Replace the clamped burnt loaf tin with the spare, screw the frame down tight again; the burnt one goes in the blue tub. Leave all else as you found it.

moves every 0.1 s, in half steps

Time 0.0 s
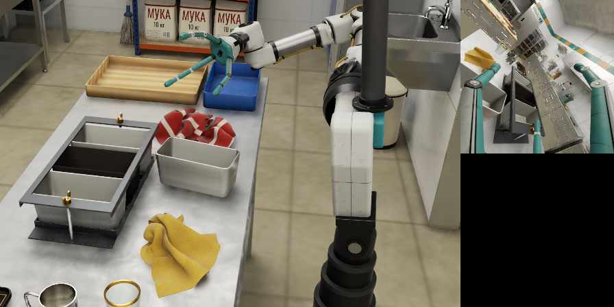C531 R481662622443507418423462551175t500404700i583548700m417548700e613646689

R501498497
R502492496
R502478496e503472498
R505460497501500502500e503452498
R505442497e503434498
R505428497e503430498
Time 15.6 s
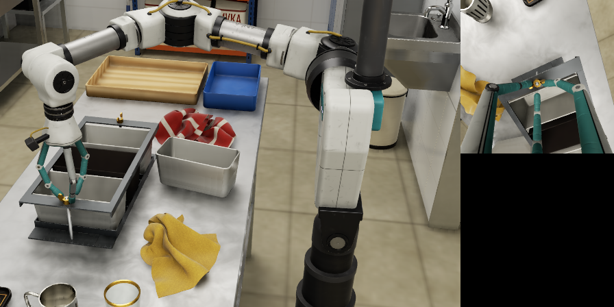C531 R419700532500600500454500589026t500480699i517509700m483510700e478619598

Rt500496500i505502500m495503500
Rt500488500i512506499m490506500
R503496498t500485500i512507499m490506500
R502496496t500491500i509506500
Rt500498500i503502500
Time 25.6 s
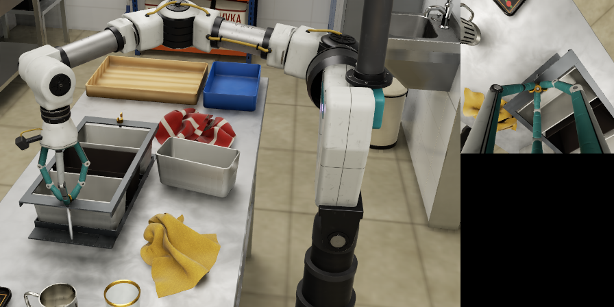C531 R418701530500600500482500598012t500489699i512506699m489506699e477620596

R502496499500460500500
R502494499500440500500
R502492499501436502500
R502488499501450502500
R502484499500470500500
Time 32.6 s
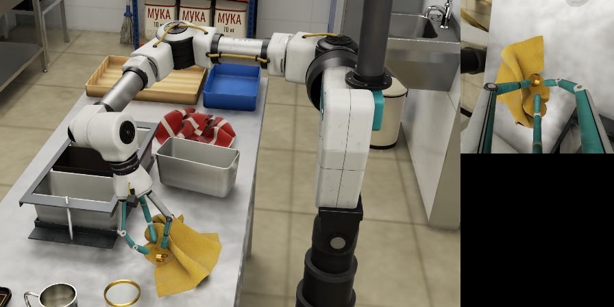C531 R468720514526597498409525534032t500478699i519511700m480512700e477634598

R504514500
R504514500
R504514500
R503514498
R503514498
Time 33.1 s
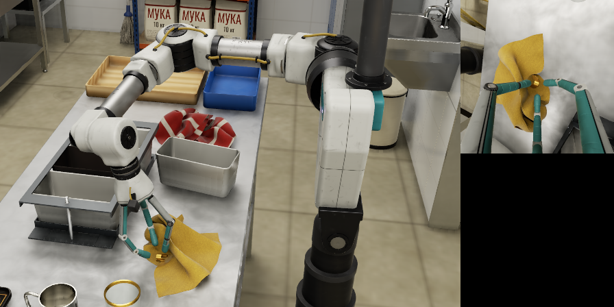C531 R469723514526597498409525534032t500478699i519511700m481512700e477636598

R503514498
R503514498
R503514498
R503514498
R504512500
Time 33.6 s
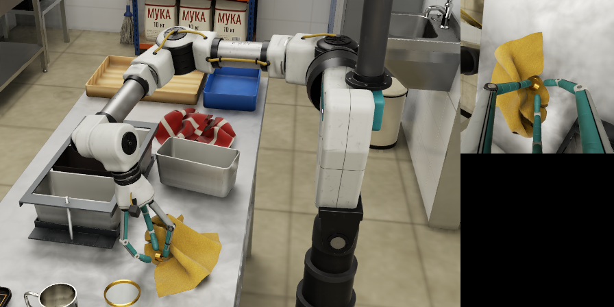C531 R469726514526597498409525534032t500478699i519511700m481511700e477638598

R504512500
hold
hold
hold
Rt500501500i499500500m501499500
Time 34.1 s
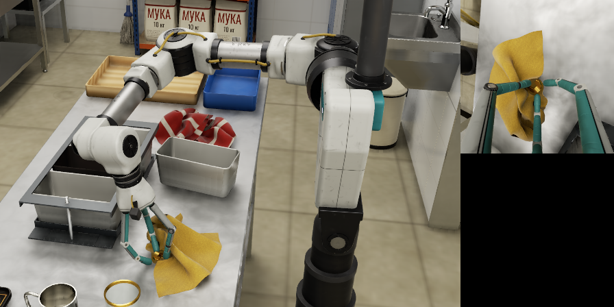C531 R469728514526597498409525534031t500478699i519511700m481511700e478639598

Rt500506500i494497500m506496500
Rt500512500i489494500m510494500
Rt500504499i495497498m505497498
Rt500509497i488493496m512493496
R501498497t500515495i482489493m519489493
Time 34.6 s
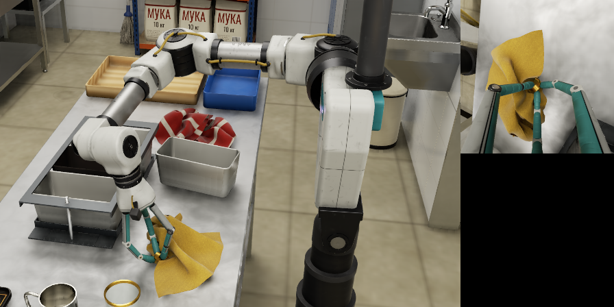C531 R470728514526597498409525534012t500486698i510506698m490506698e478639598

Rm517490494
hold
Rt500509497i490494496m510493495
Rt500508498i492495497m509494497
hold
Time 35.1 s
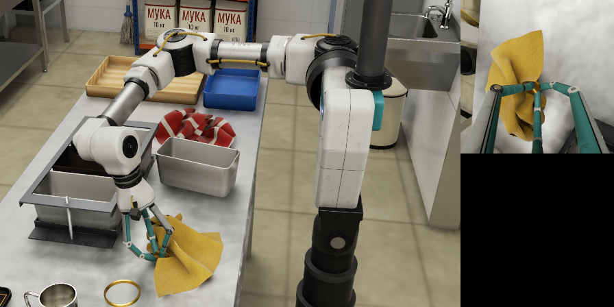C531 R469728514526597498409525534005t500490698i507505698m493505698e478639598

hold
Ri491494497m510494496
hold
hold
hold
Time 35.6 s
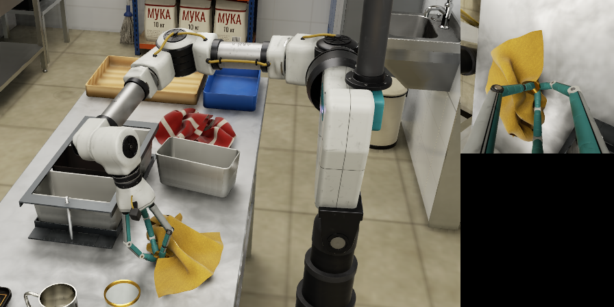C531 R469728514526597498409525534005t500490699i507505698m493505699e478639598

hold
R502494499
R501488497
R501480497
R499474498
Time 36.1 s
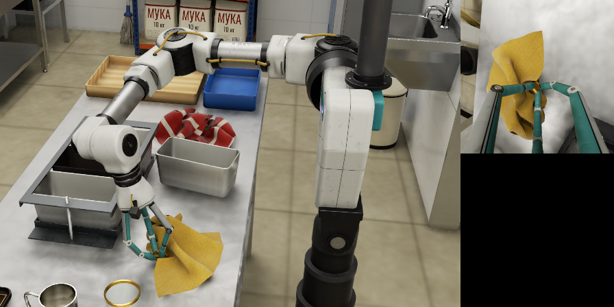C531 R469727514526597498409525534005t500490699i507505699m493505699e478638598

R498466497e499478498
R496458498
R495454496
R498454497
R498456497
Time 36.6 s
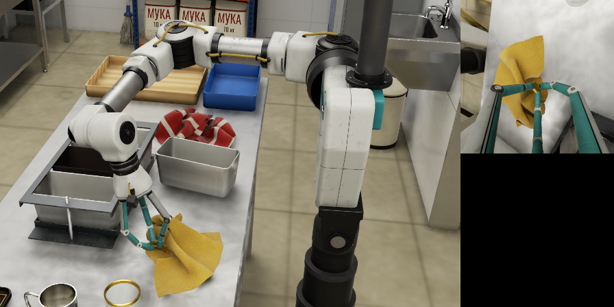C531 R468719514526597498409525534005t500490699i507505699m493505699e477633598

R498460497
R498468497
R499478498
hold
hold
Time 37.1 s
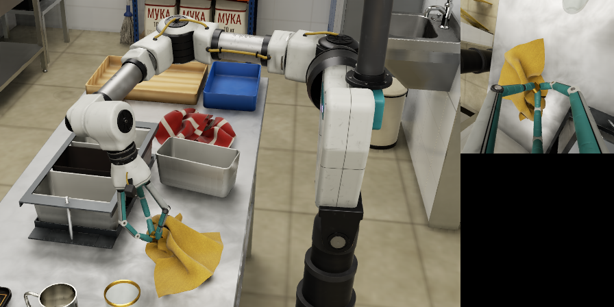C531 R468713514526597498409525534005t500490699i507505699m493505699e477630599

hold
hold
hold
R502498496
hold
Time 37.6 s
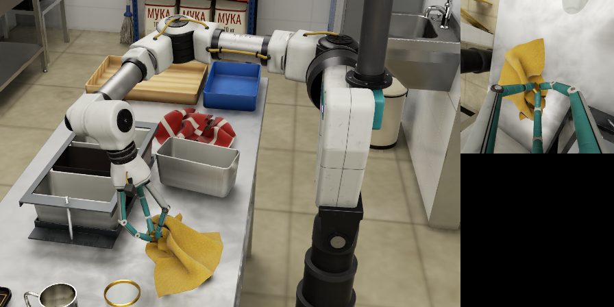C531 R468713514526597498409525534005t500490699i507505699m493505699e477630599

hold
R485498481501500502500
R464498463500500504500
R438498437500500507500
R417500423502500511500
